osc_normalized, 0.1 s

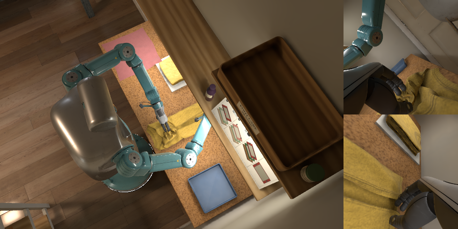R 611 -194 37, 11 -26 -96, 55 82 -16, 21, tips 15 29 125, 21 65 125, 4 65 125. L 329 -110 51, -6 -42 -91, 13 90 -42, 26, tips 15 -26 124, 21 -67 126, 4 -67 125. Base. Camera 108 -497 1698, 17 25 -95, 81 -59 -1

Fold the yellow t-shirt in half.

[-0.001, -0.006, 0.050, 0.028, -0.008, -0.029, 0.49, -0.001, 0.011, 0.000, 0.000, -0.015, 0.000, 0.000, -0.015, 0.000, 0.001, 0.002, 0.048, 0.044, -0.003, 0.043, 0.45, 0.000, 0.000, 0.000, 0.000, 0.000, 0.000, 0.000, 0.000, 0.000, 0.000, 0.000, 0.000]
